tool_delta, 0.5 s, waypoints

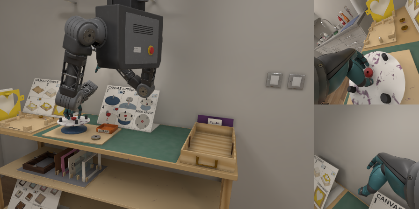R -422 144 1644, -46 85 25, 6 -25 97, 48, tips 15 3 124, 15 90 125, 6 44 74, -10 40 66. L -514 435 1379, -1 100 0, 96 1 28, 43, tips 15 -18 124, 24 -76 125, 6 -76 125, -10 -41 60. Base. Camera 533, 1 23 97, 100 -5 0

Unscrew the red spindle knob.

R500500500t500500501i501500500m500500500r500500500 L499502500499501614501t500501500i500500500m500501500r500501506 B500500500
